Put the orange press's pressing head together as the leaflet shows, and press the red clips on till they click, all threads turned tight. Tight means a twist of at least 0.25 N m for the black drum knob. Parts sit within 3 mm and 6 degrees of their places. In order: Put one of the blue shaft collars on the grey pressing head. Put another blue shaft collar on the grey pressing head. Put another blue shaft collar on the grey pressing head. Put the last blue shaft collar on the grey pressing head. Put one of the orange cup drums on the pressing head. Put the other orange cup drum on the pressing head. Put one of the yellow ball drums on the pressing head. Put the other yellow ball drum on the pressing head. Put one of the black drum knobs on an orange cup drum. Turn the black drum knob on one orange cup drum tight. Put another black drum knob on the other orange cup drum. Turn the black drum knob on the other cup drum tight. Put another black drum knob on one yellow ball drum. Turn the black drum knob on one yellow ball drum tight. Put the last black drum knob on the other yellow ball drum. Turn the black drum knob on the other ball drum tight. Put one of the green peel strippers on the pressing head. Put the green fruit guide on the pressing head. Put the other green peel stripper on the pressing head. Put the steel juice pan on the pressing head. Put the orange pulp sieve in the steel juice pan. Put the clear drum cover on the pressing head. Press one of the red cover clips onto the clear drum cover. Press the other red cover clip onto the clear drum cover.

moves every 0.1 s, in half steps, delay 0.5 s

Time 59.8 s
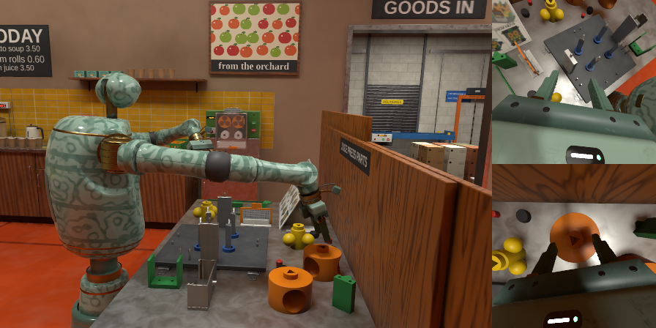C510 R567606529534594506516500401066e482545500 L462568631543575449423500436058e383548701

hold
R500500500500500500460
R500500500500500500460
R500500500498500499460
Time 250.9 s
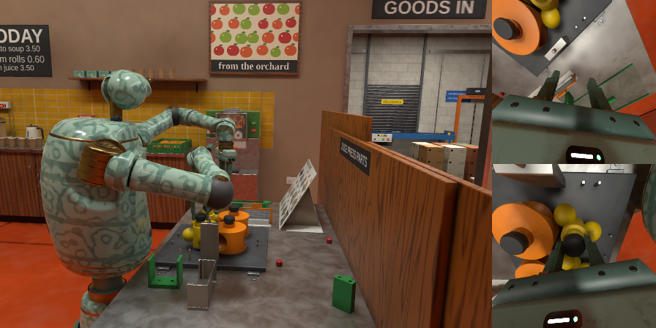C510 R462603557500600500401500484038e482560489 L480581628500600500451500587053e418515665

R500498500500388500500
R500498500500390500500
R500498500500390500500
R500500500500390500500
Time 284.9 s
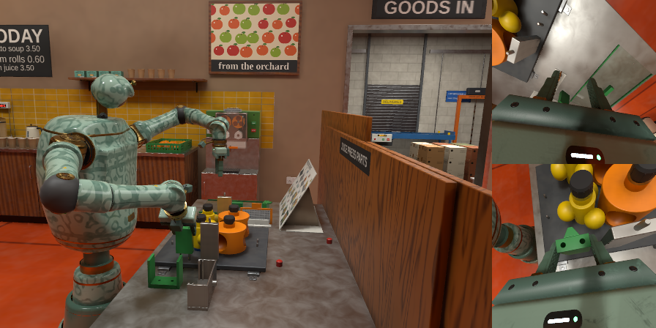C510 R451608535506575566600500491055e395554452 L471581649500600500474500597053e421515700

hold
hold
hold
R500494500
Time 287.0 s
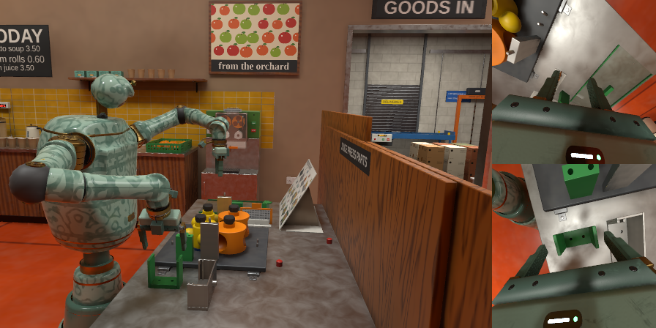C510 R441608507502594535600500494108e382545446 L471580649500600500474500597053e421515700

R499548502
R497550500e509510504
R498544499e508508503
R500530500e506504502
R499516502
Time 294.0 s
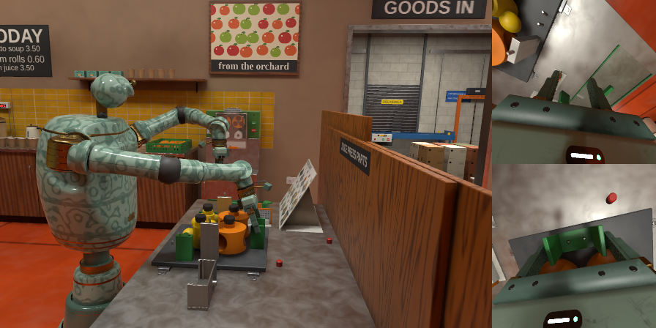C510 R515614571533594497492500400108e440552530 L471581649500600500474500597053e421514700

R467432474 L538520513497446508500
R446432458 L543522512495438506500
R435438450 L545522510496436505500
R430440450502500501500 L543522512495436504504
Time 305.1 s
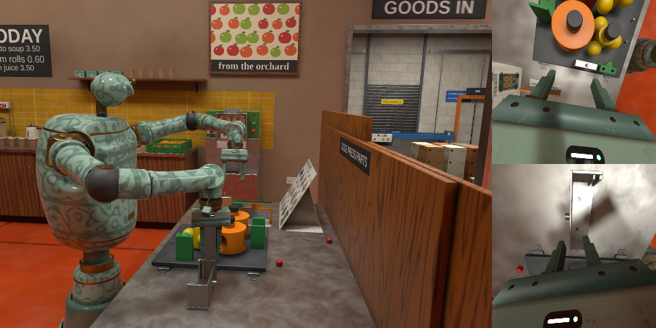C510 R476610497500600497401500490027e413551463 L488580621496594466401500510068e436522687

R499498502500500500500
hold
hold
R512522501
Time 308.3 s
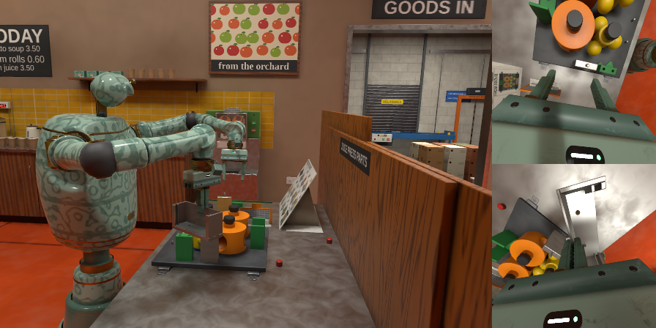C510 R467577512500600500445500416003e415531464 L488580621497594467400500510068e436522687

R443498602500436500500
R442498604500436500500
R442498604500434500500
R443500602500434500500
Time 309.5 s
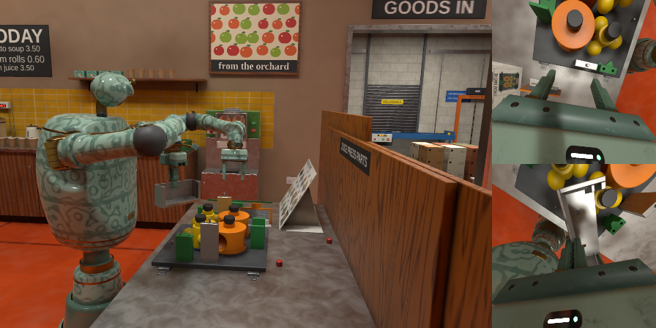C510 R433578570500600500577500437003e437527500 L488580621497594467400500510068e436522687

R500530500501482498500
hold
hold
hold
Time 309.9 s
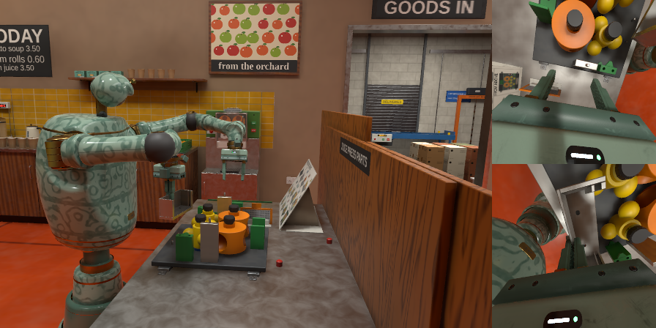C510 R429594577499600500598501479003e439534507 L488580621497594467400500510068e436522687

hold
hold
hold
R500518497e500520497
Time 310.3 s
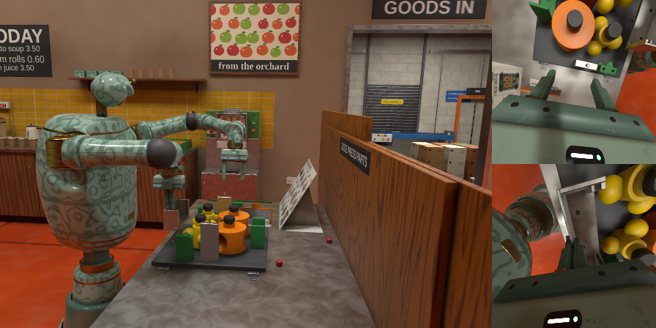C510 R429600577500600500600500491003e440536507 L488580621497594467400500510068e436522687

R500540493
R500554493
R499554494501500498500
R500544497
R498530499
R498520499
R498516499
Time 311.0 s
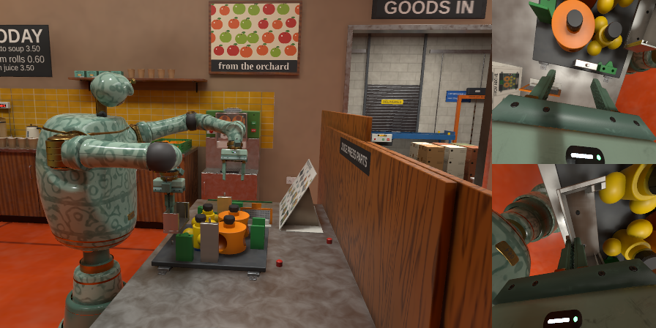C510 R429606577500600500600500491003e439541506 L488580621497594467400500510068e436522687

hold
R499500502
hold
hold
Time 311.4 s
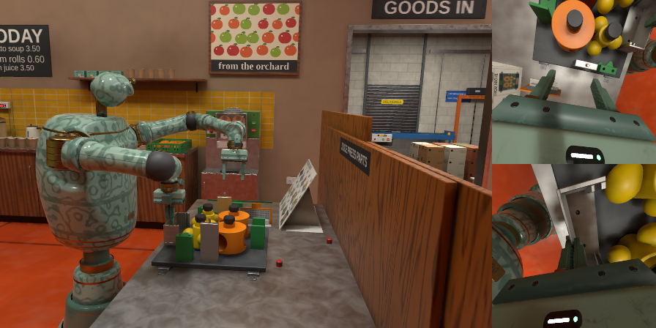C510 R430615576500600501600500490003e439546506 L488580621497594467400500510068e436522687

hold
R498500499500500500512
hold
hold
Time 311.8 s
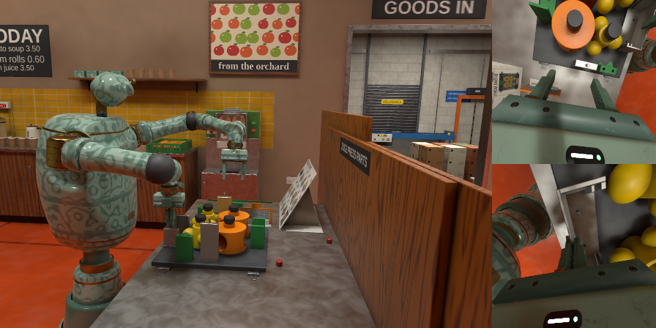C510 R430617576500600501600500490003e439547506 L488580621497594467400500510068e436522687

R500498500
R500484500 L507506507503500500500
R499460502 L519520521508500499500
R506438495 L536536536514500498500
R516424482 L549550548521500498500
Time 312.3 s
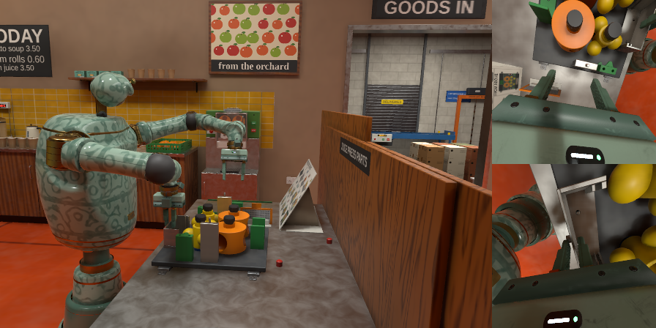C510 R429617576500600501600500490015e439547506 L488580621497594467400500510068e436522687

R535430461 L558558557524500498500
R555448441 L559560558525500496500
R567464428 L558560559525500496500
R570468424 L558556557525500496500
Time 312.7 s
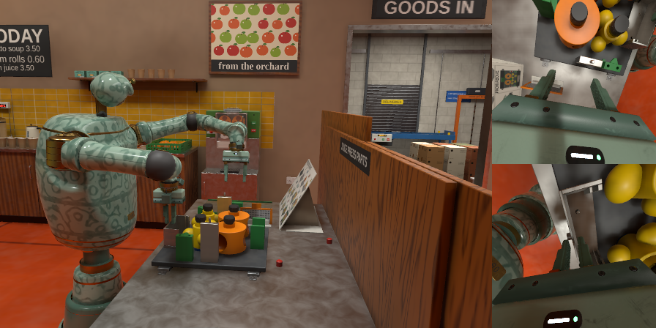C510 R430609576500600501600500490015e439542505 L492584625497596472401500510068e437523685

R570470424 L550548551520500497500
R570470424 L537534537515500496500
R570470424 L522520524510500497500
R568468423497500500500 L509508509
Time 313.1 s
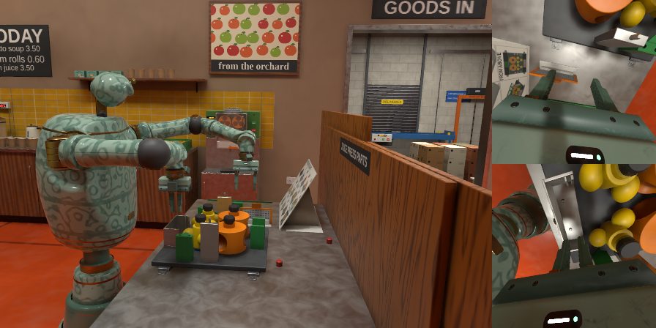C510 R440598565500600501600500491015e435533493 L505597636499599488401500510068e443527676

R568468423
R568468426
R568470426
R567470428
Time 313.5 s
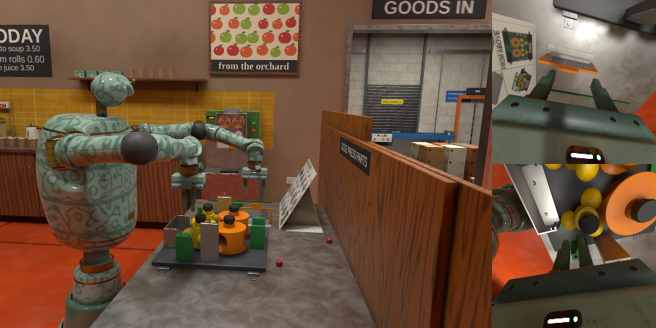C510 R455592550500600502600500491015e429528482 L513605645500600499400500510068e447532669

R557474435
R541480453
R524488473
R510494490
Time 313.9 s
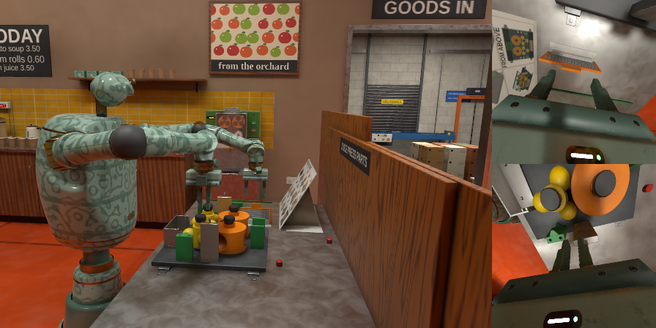C510 R470585534500600501600500491015e426524478 L513606645500600500401500510068e447533668

hold
hold
L505524496
L510548493500498500500
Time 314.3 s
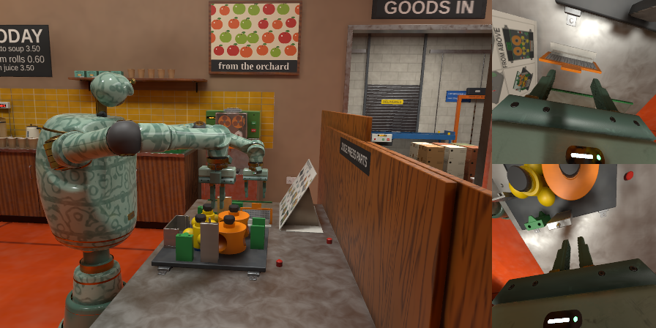C510 R480581524500600501600500491015e425522477 L513606645500600500401500510068e447532668

L507558493
L504548498501500498500
L499528502501500498500
hold
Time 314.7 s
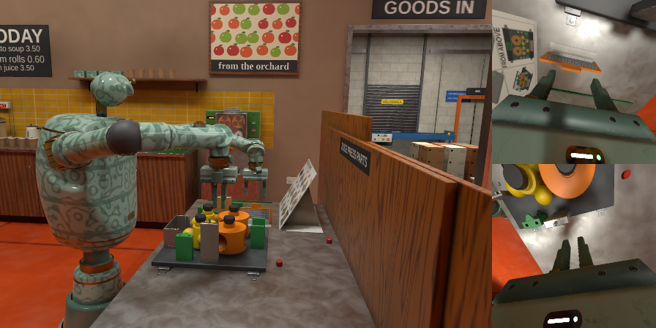C510 R480581524500600501600500491015e425522477 L514607644500600499400500510068e447534667

hold
L500498500500500500460
L500498500500500500460
L498498499500500500460
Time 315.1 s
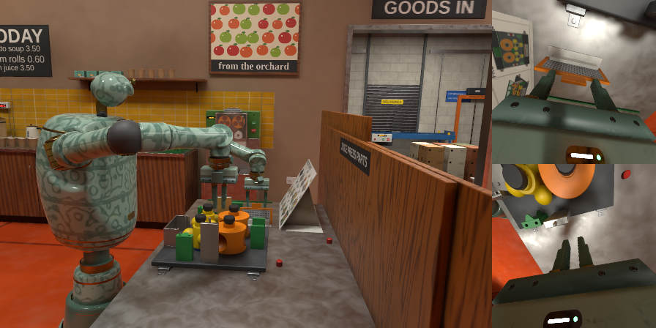C510 R480581524500600501600500491015e425522477 L515617644500600500400500509068e448541664

L498498499500500500460
L499498502500500500490
L499498502500500500490
L498500499500500500490
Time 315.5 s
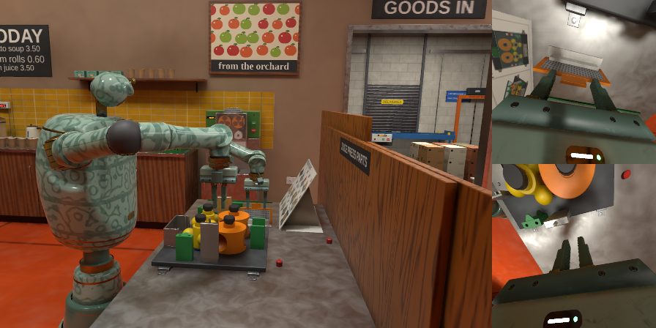C510 R480581524500600501600500491015e425522477 L515617644500600500400500509043e448541664

L498498499
hold
hold
hold
L500474500
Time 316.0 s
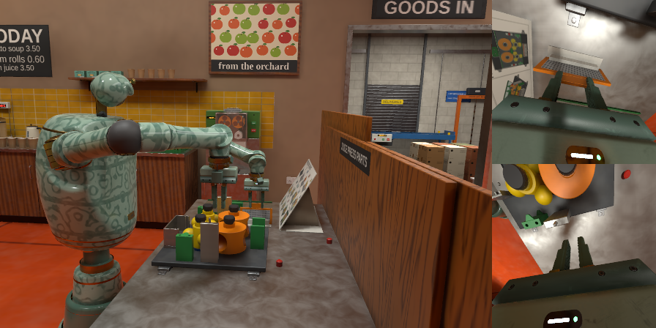C510 R480581524500600501600500491015e425522477 L515617644500600500400500509043e448541664

L498448499
L494422495500506500500
L487410491500514500500
L478398482500524500500
L472394474499532502500
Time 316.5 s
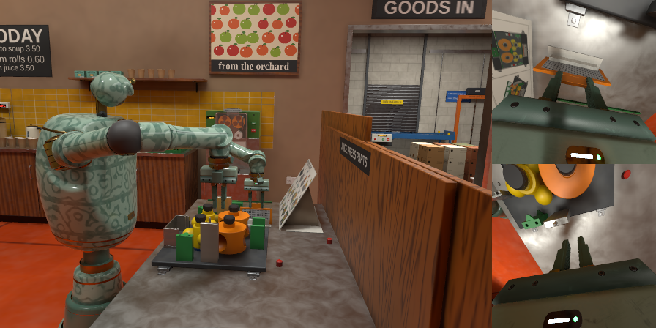C510 R480581524500600501600500491015e425522477 L514617644500600500400500509043e448539664

L466394468500536503500
L461396465500538503500
L453406456499542502500
L443418446499544502500
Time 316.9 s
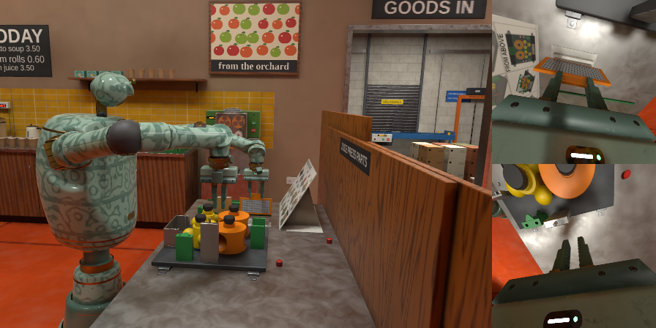C510 R480581524500600501600500491015e425522477 L513600642501600500401501516043e446528668

L431438435500544500500
L422458426499542502500
L416478422500540503500
L415492419500540503500
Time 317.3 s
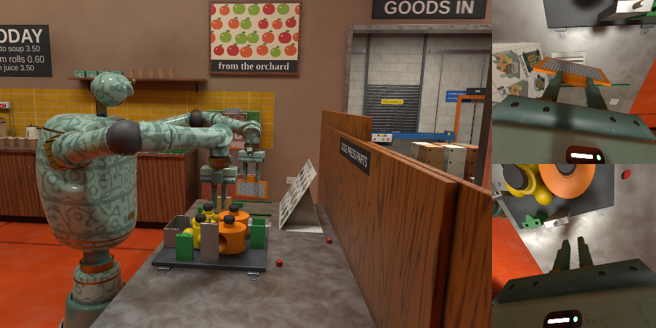C510 R480581524500600501600500491015e425522477 L506579635500600500409500542043e442514671

L414498418499540502500e498482482
L414500418499538502500e499482477
L414500418499536502500
L414502418499538502500
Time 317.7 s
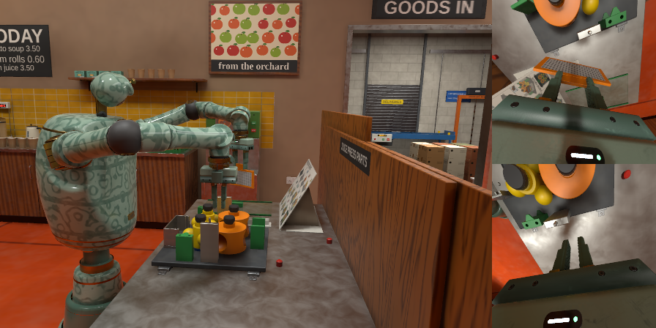C510 R480581524500600501600500491015e425522477 L491567622501600500426501568043e438506671

L415510419499540502500
L416524422499540502500
L419540424499542502500
L424554428499542502500
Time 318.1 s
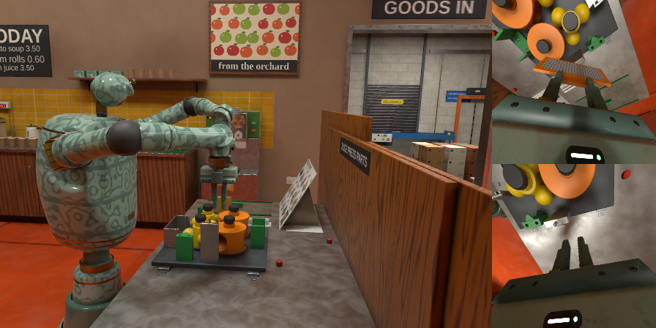C510 R480581524500600501600500491015e425522477 L474567605500600501448500585043e438502667

L433568436500540500500
L441576445500538500500
L455566460499530502500
L470548473499522502500
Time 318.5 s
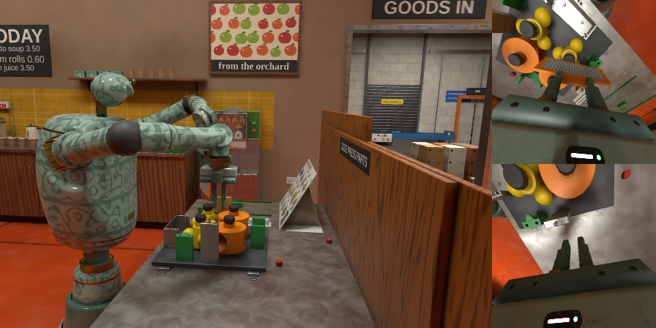C510 R480581524500600501600500491015e425522477 L456570589500600501474500597043e441503657

L487526488
L495508496
hold
hold
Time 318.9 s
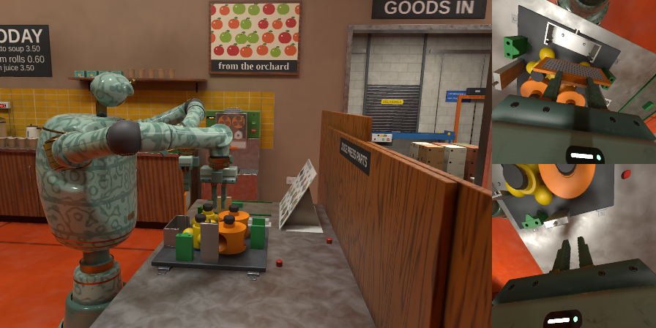C510 R480581524500600501600500491015e425522477 L443584577500600501502499600043e446509645

hold
hold
hold
L499508504498502499500
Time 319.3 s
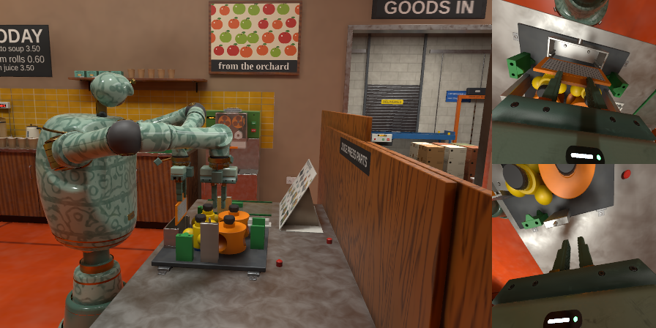C510 R480581524500600501600500491015e425522477 L441589574500600500509500600043e446511643

L500518510
L500520507
L500514503
L500510500
L499508502
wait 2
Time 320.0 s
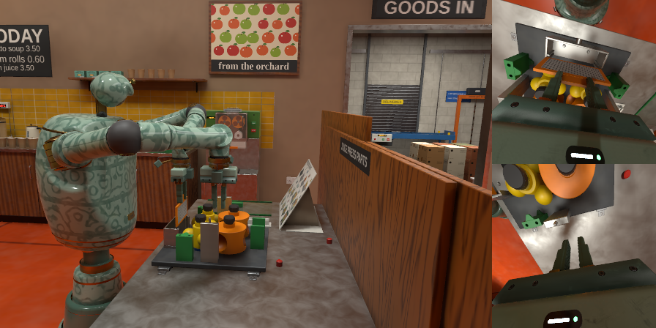C510 R480581524500600501600500491015e425522477 L441592576500600499510500600043e447513644

hold
L498520499
L498540499
R500500500 L500552500
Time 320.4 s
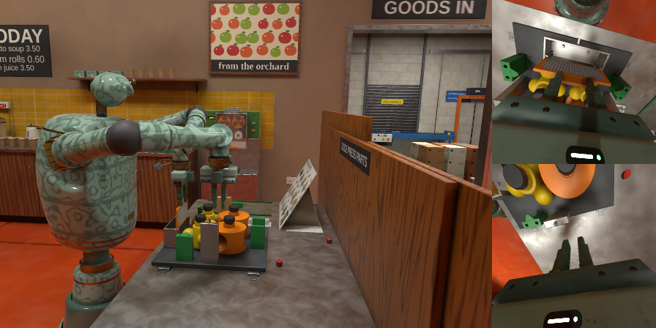C510 R480581524500600501600500491015e425522477 L441594576500600500510500600043e447514644

L499552502
L499546502
L499538502
L499522502
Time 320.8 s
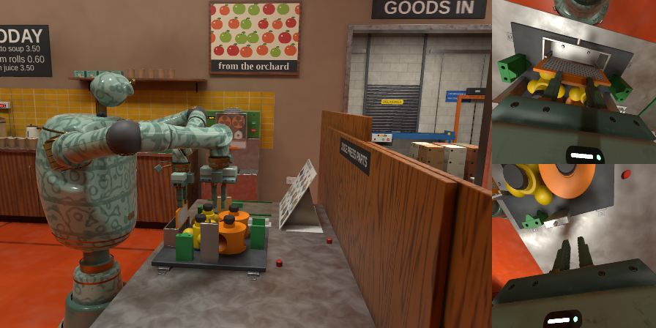C510 R480581524500600501600500491015e425522477 L441598575500600500510500600043e448516643

hold
hold
L500502500500500500513
hold
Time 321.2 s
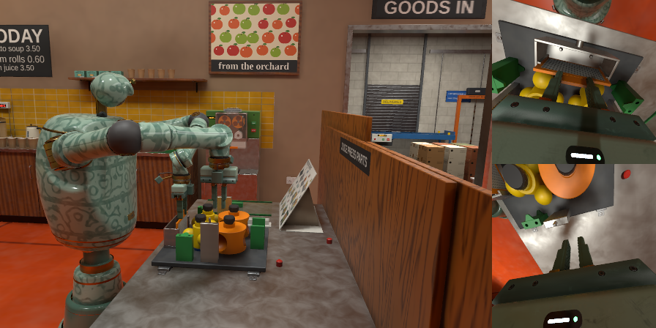C510 R480581524500600501600500491015e425522477 L441608576500600499510501600043e450522641

hold
hold
R497498488 L499486502
R496498468 L499458502
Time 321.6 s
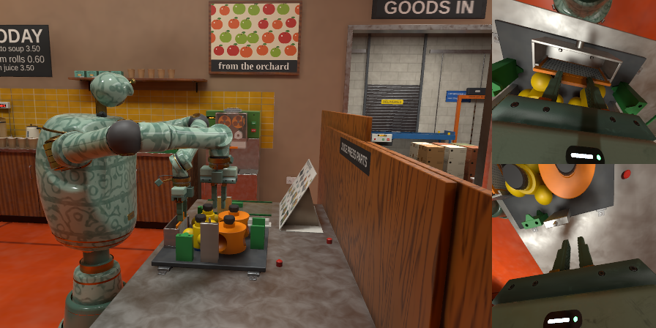C510 R480581524500600501600500491015e425522477 L441608576500600499510501600043e450523641

R493500441 L502444518500492500503
R491500420 L505450548500480500500
R491498407 L511468580500470500503
R490498404499500502500 L515484602500468500500
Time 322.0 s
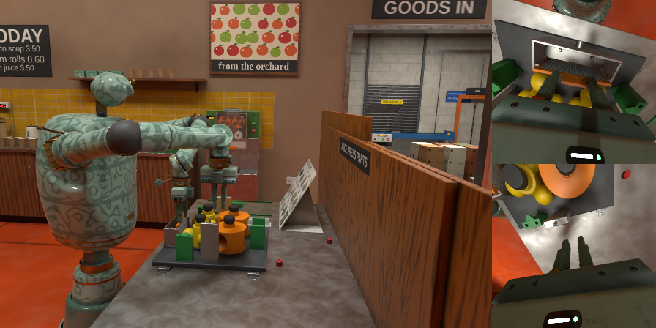C510 R480581523500600501600500491015e425522477 L441608576500600499510501600056e450522641

R489500403 L515496612502468501503
R489500403 L515500612502468501500
R489500403 L517500613502468501503
R491498407 L517500613500470500500
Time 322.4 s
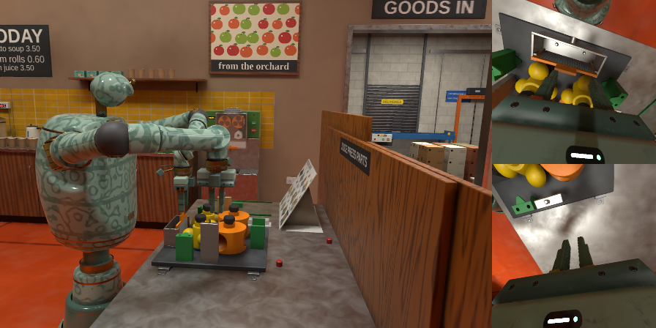C510 R479581507501600501600500491015e418522469 L442598585501600499497501600062e447516652

R490498421 L517500613502470501503
R494498444 L519500613503468500500
R496500465 L524500614503468500503
L528500612502468501500e431532581
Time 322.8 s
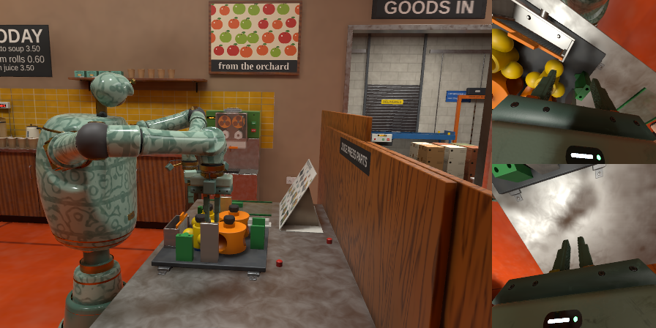C510 R478581487500600501600500491015e410523462 L446598608501600499474501597068e440515675

L536500610502468501500e434540571
L543502608502468501500e441544558
L549502602503468500505
L556500600503468500500
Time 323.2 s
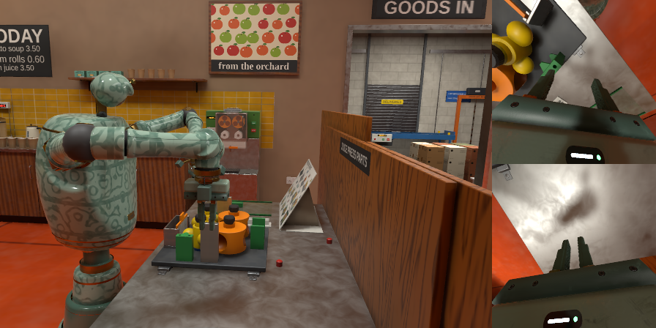C510 R476581474500600501600500491015e406524459 L450598631501600499453501588074e427518696

R498500499 L560500598503470500500
L563500597503470500500
L563504597503468500503
L563508597501468498500
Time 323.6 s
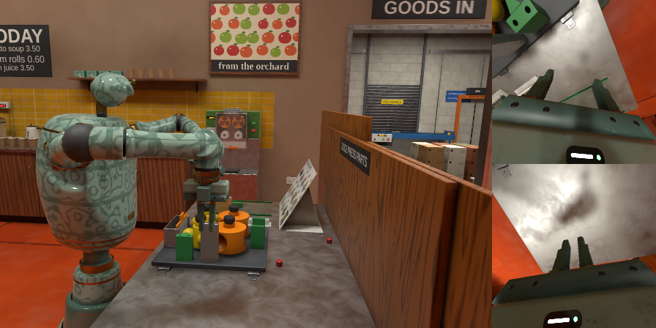C510 R476581474500600501600500491015e406524458 L459598653500600499434501575079e414526708

L560518595501468498500
L555532594503466500500
L550546591503466500500
L545558587503466500500
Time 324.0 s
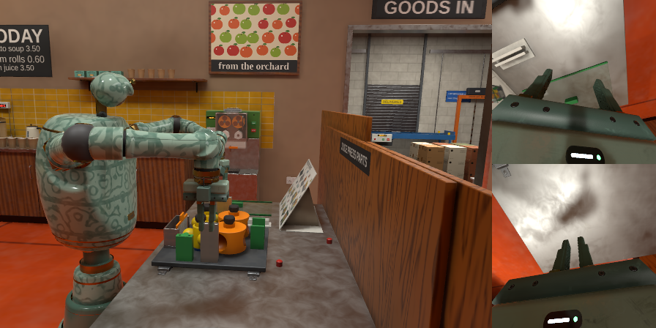C510 R476581474500600501600500491015e406524458 L472598673500600500419500558082e411528710

L539568580502468497503
L530576574502468497500
L524572562502472497500
L519556546503480500500
